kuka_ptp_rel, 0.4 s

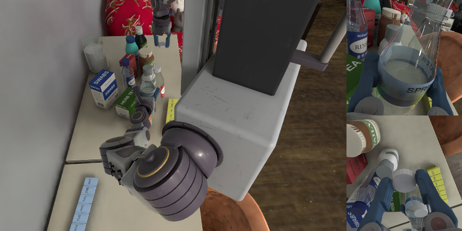R joints 135 21 -11 89 8 -41 -134, 424 -390 979, 1 0 -100, -96 -28 -1, 30. L joints 51 -9 61 49 -37 -2 73, 389 -211 866, 41 -91 -6, -91 -41 0, 65. Torso joints 598. Base. Camera -40 362 1536, 31 -57 -76, -88 -48 0

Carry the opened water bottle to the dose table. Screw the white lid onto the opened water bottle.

R: PTP_REL {A1 4.38, A2 -6.99, A3 8.78, A4 12.41, A5 1.70, A6 6.23, A7 5.86}
R: GRIP(0.0)
L: PTP_REL {A1 -0.17, A2 -0.11, A3 0.00, A4 -0.33, A5 -0.04, A6 -0.18, A7 0.02}
L: GRIP(55.9)
